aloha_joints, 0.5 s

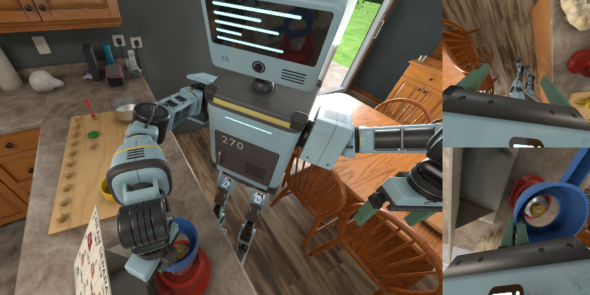R joints 114 -2 -100 46 -71 93 131, 560 -9 252, 1 0 -100, -100 -9 -1, 5. L joints 16 116 22 115 127 -104 63, 271 404 388, 0 0 -100, 49 -87 0, 110. Torso joints 515. Base. Camera 652 164 797, -66 -30 -69, -47 88 6
[0.281, 2.029, 0.391, 2.015, 2.225, -1.807, 1.091, 1.00, 1.988, -0.030, -1.753, 0.796, -1.245, 1.625, 2.289, 0.04, 0.515, 0.000, 0.000, 0.000]

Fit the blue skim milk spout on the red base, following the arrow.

[0.281, 2.028, 0.390, 2.015, 2.226, -1.807, 1.091, 1.00, 1.978, -0.052, -1.755, 0.776, -1.248, 1.618, 2.290, 0.00, 0.515, 0.000, 0.000, 0.000]
